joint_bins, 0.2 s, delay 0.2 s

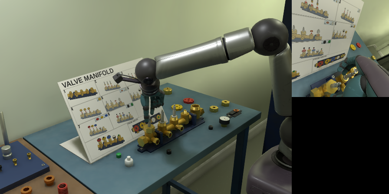R joints -58 27 -24 84 -28 73 100, 505 231 131, 1 0 -100, 58 -81 1, 54, tips 15 13 124, 25 82 125, 6 82 125, -10 41 61, -21 40 56. Torso joints 604. Base. Camera -216 966 632, 65 -65 -38, -71 -70 -1

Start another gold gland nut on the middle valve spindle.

135 106 128 151 119 103 100 134 128 129 128 127 127 128 128 128 128 128 128 128 128 128 129 128 128 128 128
